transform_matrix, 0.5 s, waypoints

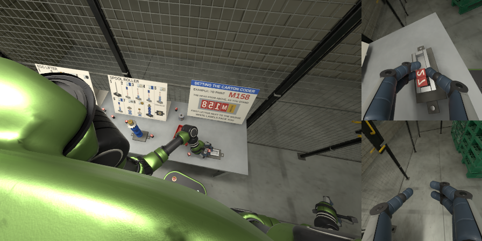R 337 -685 153, 40 -71 -58, -90 -42 -11, 35, tips 0 -26 146, 12 25 147, -12 26 147. L 378 -45 55, 29 -70 -65, -92 -2 -39, 12, tips 0 16 145, 12 -10 145, -12 -15 147. Base. Head 26 63. Camera 89 26 952, 41 20 -89, 44 -90 0
right matrix: 0.165 -0.901 0.402 0.337 -0.566 -0.420 -0.709 -0.685 0.808 -0.110 -0.579 0.153; gripper: 0.035; thumb: 0.000 -0.026 0.146; index: 0.012 0.025 0.147; middle: -0.012 0.026 0.147
left matrix: -0.261 -0.922 0.286 0.378 -0.715 -0.015 -0.699 -0.045 0.649 -0.387 -0.655 0.055; gripper: 0.012; thumb: 0.000 0.016 0.145; index: 0.012 -0.010 0.145; middle: -0.012 -0.015 0.147
base: 0.000 0.000 0.000
head: 0.451 1.098

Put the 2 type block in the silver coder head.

right matrix: 0.164 -0.901 0.402 0.336 -0.565 -0.420 -0.710 -0.685 0.808 -0.111 -0.578 0.153
left matrix: -0.259 -0.919 0.297 0.378 -0.720 -0.022 -0.694 -0.045 0.644 -0.394 -0.656 0.054; thumb: 0.000 0.017 0.145; index: 0.012 -0.011 0.145; middle: -0.012 -0.016 0.147
head: 0.449 1.098
